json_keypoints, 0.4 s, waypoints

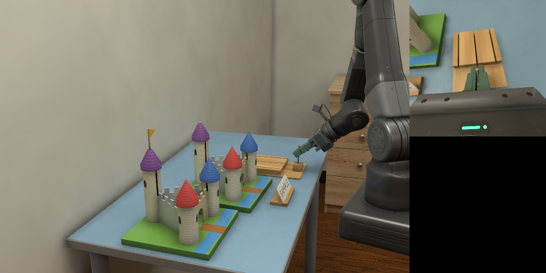R 382 -113 68, 76 13 -63, 17 -99 0, 3. Base. Camera -134 1216 566, 53 -79 -30, -84 -55 -3
{"arm": {"points": [290.6, -128.0, 143.9, 380.4, -101.2, 68.0, 384.2, -124.0, 68.0]}, "base": [0.0, 0.0, 0.000]}

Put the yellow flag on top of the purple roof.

{"arm": {"points": [320.0, -108.2, 268.3, 414.0, -56.9, 213.1, 423.2, -74.4, 216.1]}, "base": [0.0, -0.2, 0.000]}
